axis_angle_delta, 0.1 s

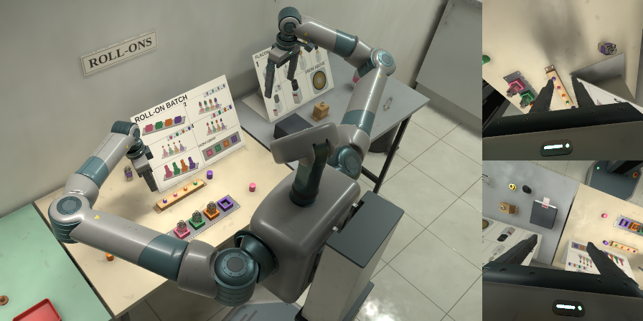R 453 -484 1118, 0 -1 -100, 0 100 -1, 128. L 603 26 905, -10 -21 -97, 91 -42 0, 47. Base. Camera -240 694 2137, 40 -56 -72, -78 -63 6

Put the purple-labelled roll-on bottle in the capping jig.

right position: 0.0 0.0 0.0; rotation: 0.48 0.88 -0.02 0.1
left position: 6.8 0.3 0.0; rotation: 0.05 -0.50 0.87 0.9
base: 0.0 0.0 0.0
